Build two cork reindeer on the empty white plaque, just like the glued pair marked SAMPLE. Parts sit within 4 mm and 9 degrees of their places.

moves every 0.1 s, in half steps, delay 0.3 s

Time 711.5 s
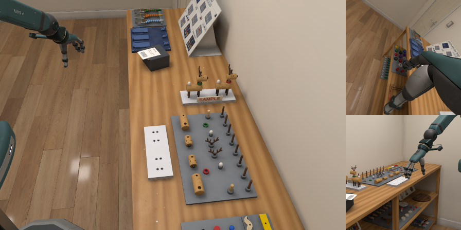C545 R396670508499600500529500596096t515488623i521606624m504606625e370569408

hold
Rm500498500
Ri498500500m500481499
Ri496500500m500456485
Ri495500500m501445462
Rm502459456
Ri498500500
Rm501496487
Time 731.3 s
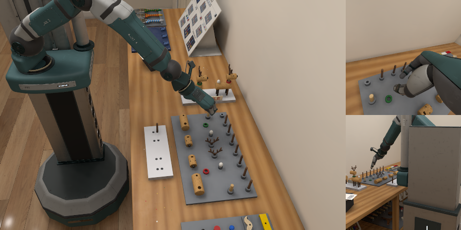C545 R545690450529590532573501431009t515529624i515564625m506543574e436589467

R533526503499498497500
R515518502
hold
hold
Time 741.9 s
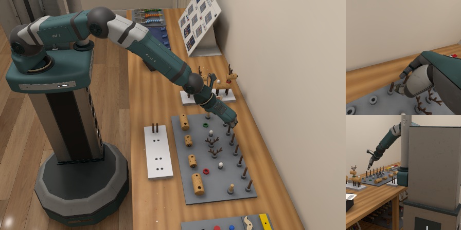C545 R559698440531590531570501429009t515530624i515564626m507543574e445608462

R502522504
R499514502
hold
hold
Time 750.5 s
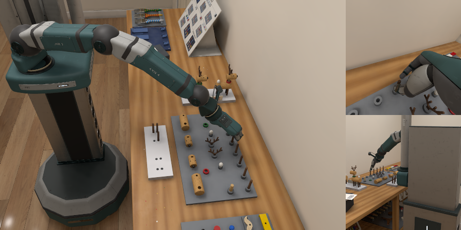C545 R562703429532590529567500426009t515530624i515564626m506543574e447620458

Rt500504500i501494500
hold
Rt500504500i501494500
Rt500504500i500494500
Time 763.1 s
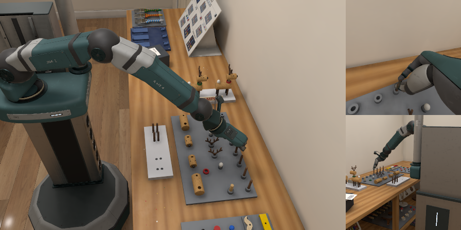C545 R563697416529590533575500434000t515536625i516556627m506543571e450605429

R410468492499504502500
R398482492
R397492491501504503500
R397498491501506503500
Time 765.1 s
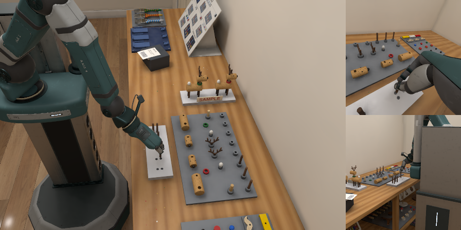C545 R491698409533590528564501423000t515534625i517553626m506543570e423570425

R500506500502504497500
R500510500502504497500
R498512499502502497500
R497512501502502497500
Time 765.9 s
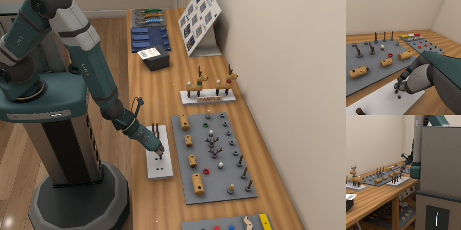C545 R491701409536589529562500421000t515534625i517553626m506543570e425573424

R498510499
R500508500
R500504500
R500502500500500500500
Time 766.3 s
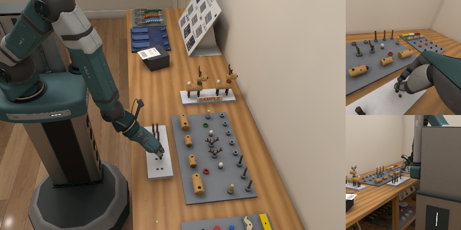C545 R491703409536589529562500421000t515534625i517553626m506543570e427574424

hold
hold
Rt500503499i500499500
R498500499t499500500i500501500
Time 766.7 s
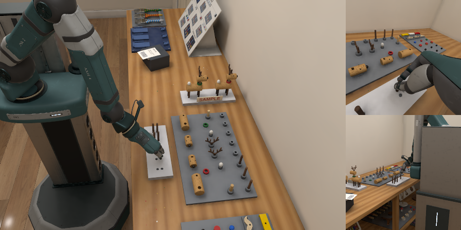C545 R492704409536589529562500421000t515534625i517553626m506543570e427575424

R498496499t500498500i500502501
R500492500t500496500i499504501
R500482500t500491499i498514500m500500501
R503470499t500494499i498514500m500500502
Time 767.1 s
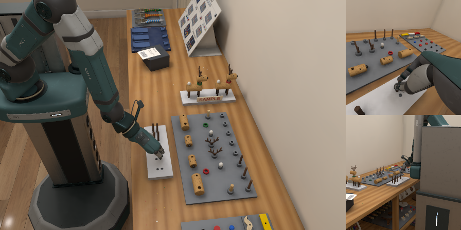C545 R491703409536589529562500421001t515533626i517553626m506543570e427574424

R520456498t500499499i499508499m500500503
R542450495500498500500t500503500i500501499
R570456492500496500500t500503500m500500502
R590466488499494502500
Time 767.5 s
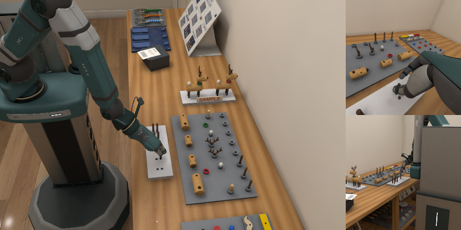C545 R493697409536589529562500421013t515527625i515566626m506543572e423571425

R600478486499494502500
R603484486
R603488486498496499500
R604492484498496499500
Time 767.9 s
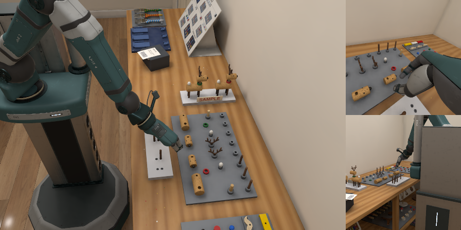C545 R511690407534589530565501424010t515529625i515564626m506543574e425572426

R604496484498496499500
R604500484498496499500
R601506485498496499500
R597510484498496499500
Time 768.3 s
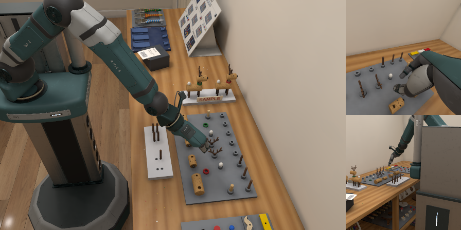C545 R533688404533589530567501426010t515529625i515564626m506543574e434581425

R587516486
R572520488500498500500
R552524491
R532524493
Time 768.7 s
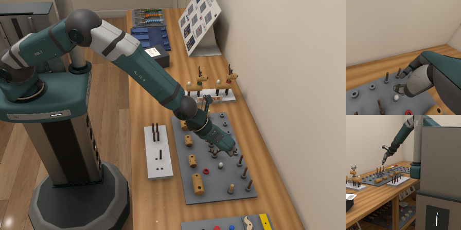C545 R555691401531590531569501428010t515529625i515564626m506543574e444595423

R516516496499500497500
hold
hold
hold
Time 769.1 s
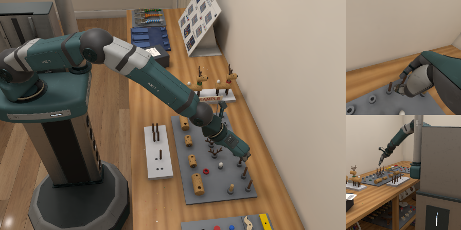C545 R561695400531590531570501428010t515529625i515564626m506543574e448605423

R508510507500498500500
R514518515500496500500
R515526518
R513528514
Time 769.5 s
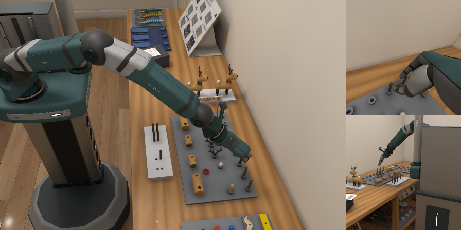C545 R562695400531590531570500429010t515529625i515564626m506543574e449606423

R507528508499498497500
R502524504
R499512502
hold
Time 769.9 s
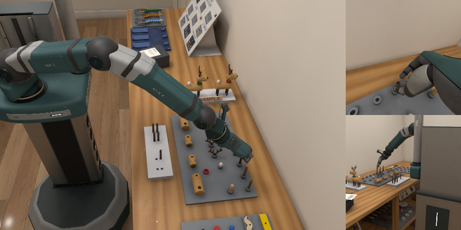C545 R565702403531590531571500430010t515529625i515564626m506543574e451612424

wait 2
Rt500506500i500495500
R500500500
Rt500506500i500494500
Rt500506500i501494500
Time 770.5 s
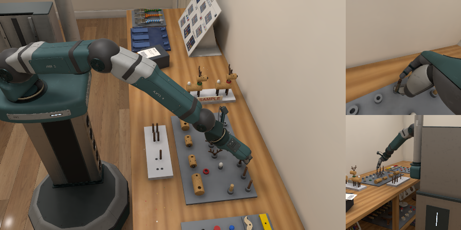C545 R565703403531590531571499430008t515530625i515563626m506543574e451612424

Rt500505500i501494500
Rt500506500i501494500
Rt500504498i500496498m500500499
Rm500500498
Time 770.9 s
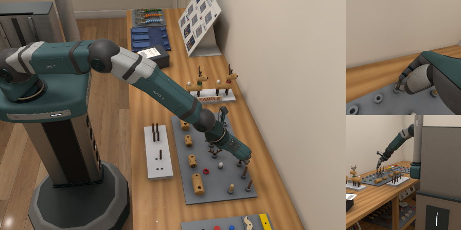C545 R565703403531590531571499430000t515537625i516557626m506543574e451613424

R500498500i501496498m500500497
R500480500m500500497
R500460500
R498438499
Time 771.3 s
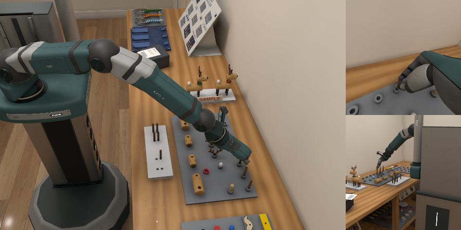C545 R565703403531590531571499430000t515537625i516556626m506544573e451613424

R496420500
R486406501
R470402504
R448406507501502503500
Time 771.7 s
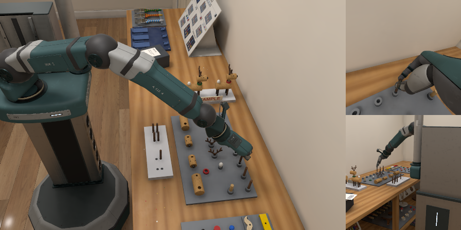C545 R565693403532590531571499430000t515537624i516556626m506544570e449605424

R430418508
R418430510
R411444511499502502500
R403456511
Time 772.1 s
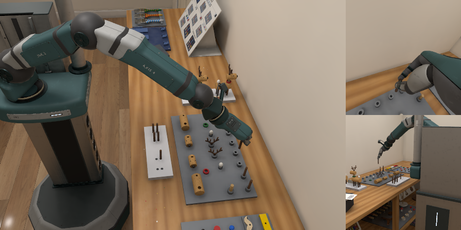C545 R556673404532590531571500429000t515537624i516556626m506544570e439586426

R396466512499502502500
R392478511501502503500
R392488511501504503500t501503499m500500499
R393502510501504503500
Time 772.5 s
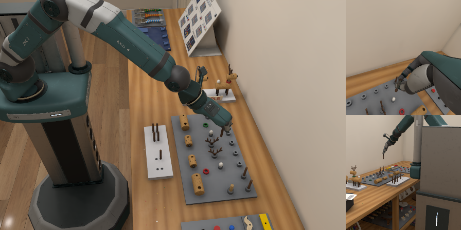C545 R534661406532590530570499428000t515537624i516556626m506544570e423569429

R393514510499504502500
R398532508499504502500
R402548506501504503500
R415566504501504503500
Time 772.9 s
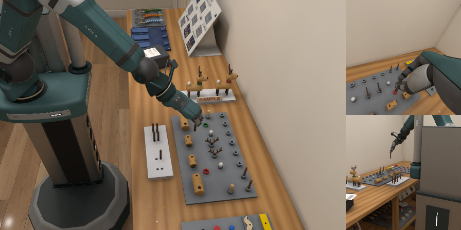C545 R514661408533590529568499426000t515537624i516556626m506544570e408560433

R430580501501504503500
R447590499500504500500
R462596499500504500500
R476588498
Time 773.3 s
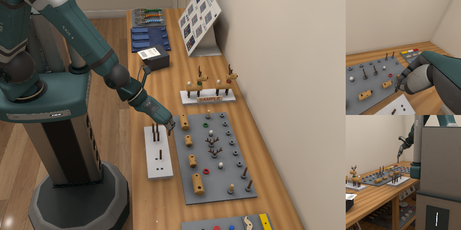C545 R494674409533590528565500424000t515537624i516556626m506544570e404558432

R485576498
R492558498
R497544498
R498524499
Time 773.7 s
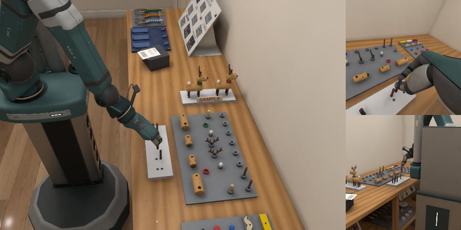C545 R488690409534590527564499423000t515537624i516556626m506544570e417566427

hold
hold
hold
R500500500
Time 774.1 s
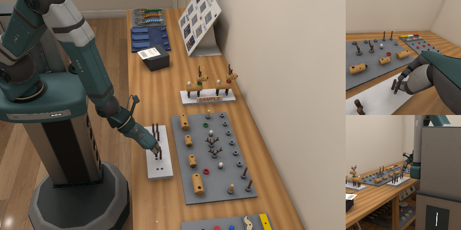C545 R487698409534590527564499423000t515537624i516556626m506544570e421569425

R500504500498498499500
R499508502497498498500
R499510502497498498500
R499510502497498498500
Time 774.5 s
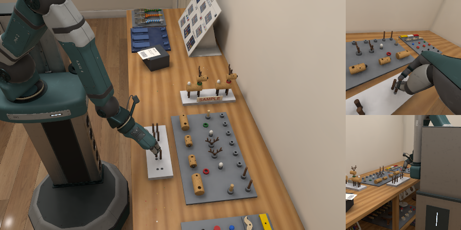C545 R487699409534590527564499423000t515537624i516556626m506544570e422570425

R497512501
R498512499
R500510500
R500510500
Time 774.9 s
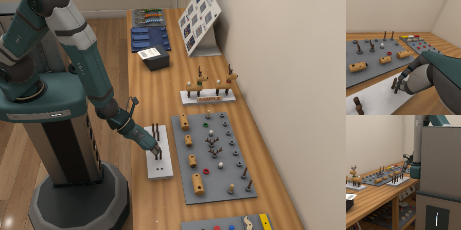C545 R487701409535590525565497424000t515537624i516556626m506544570e424572424

R500510500
R500510500
R500506500
hold
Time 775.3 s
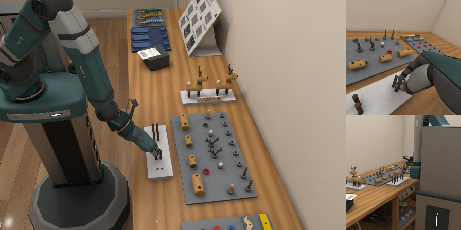C545 R487703409534590525565497424000t515537624i516556626m506544570e426573423

hold
Rt501503500i500498499
R500498500t500501500i500499500
R500494500t500499500i500501500
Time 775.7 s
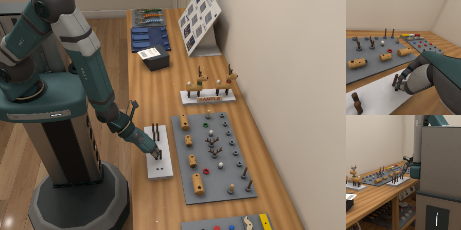C545 R487704409535590525565496424000t515537624i516556626m506544570e426574423

R500490500t500497500i500503500
R500482500t500495500i500505500
R503470499t500493500i499507500m500500502
R516458496t500496500
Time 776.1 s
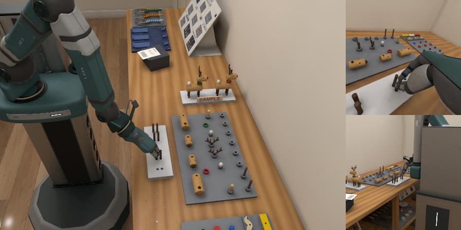C545 R487703409534590525565497424001t515535625i516558626m506544570e426573423

R536452491i499503500m500500502
R564456482500500500500m500500502
R583466476m500500502
R594476474500500500500m500500502
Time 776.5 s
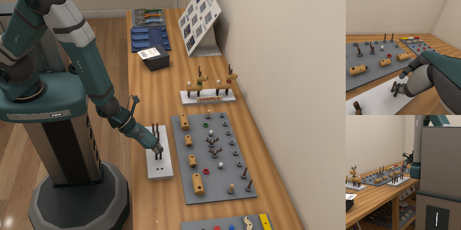C545 R491695408535590526565496424009t515530625i516564626m506544572e420569426

R595482472502500501500
R598486471
R599490469
R597494468
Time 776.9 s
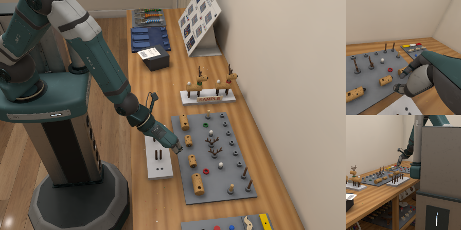C545 R512689402534590527565498424009t515530625i515564626m506543574e424571425

R597498468501500498500
R596500470
R596502470
R594506469500500500500
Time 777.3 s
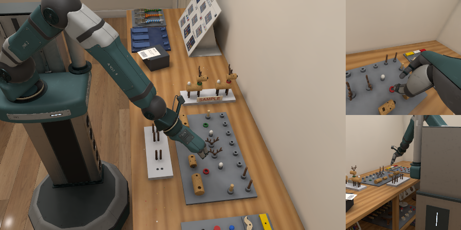C545 R531688396534590528566499425009t515530625i515564626m506544574e433580422

R589510471
R580516474
R566518478501502498500
R547522483
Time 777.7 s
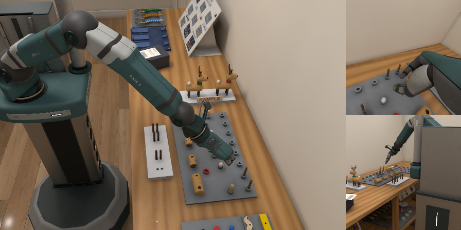C545 R551689391533590528566500425009t515530625i515564626m506544574e442595419

R530524488
R515518495
R504506498
hold
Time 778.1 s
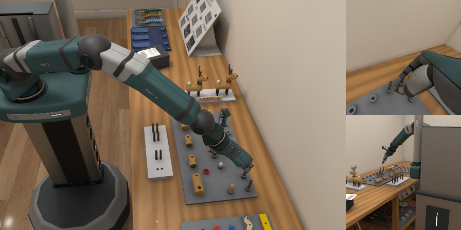C545 R562694387533590529565500424009t515530625i515564626m506544574e448608418

hold
R509510505500498500500
R518520513
R520528516500496500500
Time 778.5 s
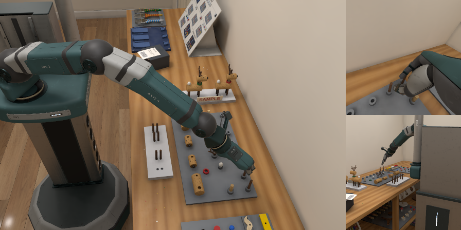C545 R563694387533590529565500424009t515530625i515564626m506544574e449610417

R515530513
R508528507
R502522504
R500512500
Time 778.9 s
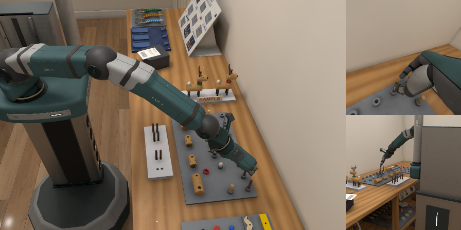C545 R566700390532590529567500426009t515530625i515564626m506544574e451616418

R498504499
hold
hold
Rt500506500i501493500
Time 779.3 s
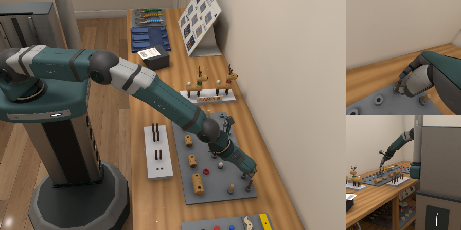C545 R566703390533590529567500426009t515530625i515564626m506544574e452619418

hold
R502500501t500506500i501493500
Rt500505500i501493500
R499500502t500505500i501493500
Rt500502499i500496498
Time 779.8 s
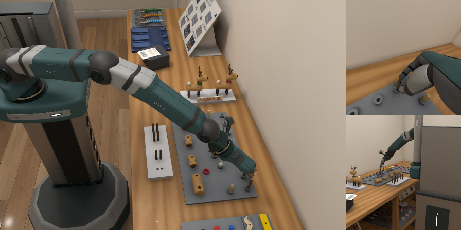C545 R566703390533590529567500426000t515535625i516558626m506544574e452619418

R500496500t500504498i500495498m500500498
R500482500i500496498m500500497
R498462499m500500497
R493442500m500500498
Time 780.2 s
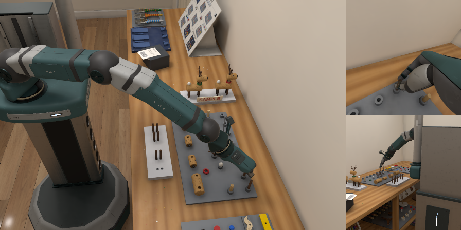C545 R566703390533590529567500426000t515536625i516555626m506544574e452619418

R486432501
R454442503500502500500
R421460509
R400476514500502500500
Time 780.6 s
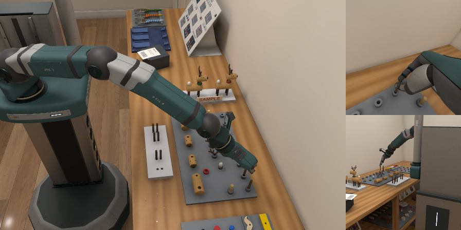C545 R565692390533590529567500426000t515536624i516555626m506544570e449610419

R395486513499502502500
R394496512501504503500
R394500512501504503500
R394504512
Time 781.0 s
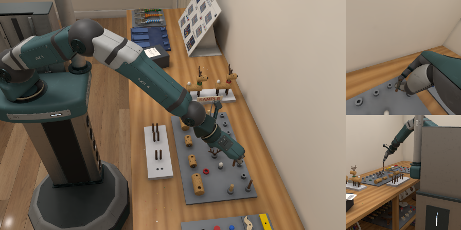C545 R546686392534590528565499424000t515536624i516555626m506544570e439589421

R395508513499504502500
R395514513501504503500
R396518512501504503500
R401520512501504503500
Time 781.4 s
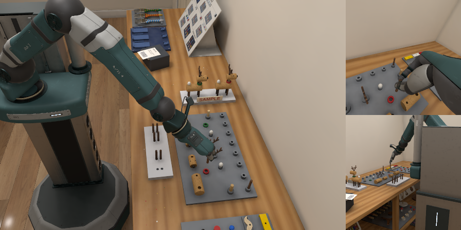C545 R527686394535590527564499423000t515536624i516555626m506544570e429576422

R408524511501504503500
R421530509500504500500
R436534507500504500500
R458534505
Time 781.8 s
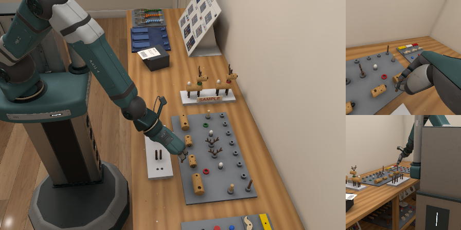C545 R503690397535590526560499420000t515536624i516555626m506544570e421570423

R476532502
R490520501
R496508500
hold
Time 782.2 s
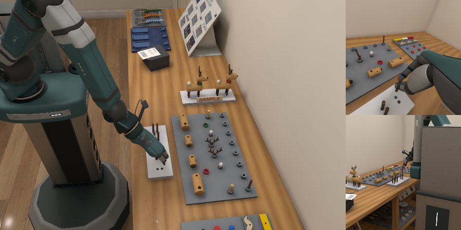C545 R493697398536590525559499419000t515536624i516555626m506544570e422571421

hold
hold
R500504500502500501500
R500508500502502501500
